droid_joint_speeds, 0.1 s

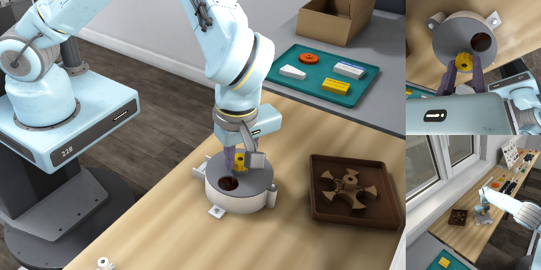R joints -31 47 -53 87 18 78 155, 624 -2 76, 0 0 -100, -47 -88 0, 30. Torso joints 362. Camera 857 -409 518, -45 62 -64, 81 59 0

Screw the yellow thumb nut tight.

[0.02, -0.01, 0.02, 0.00, -0.01, -0.01, -0.04, 0.43, 0.000]
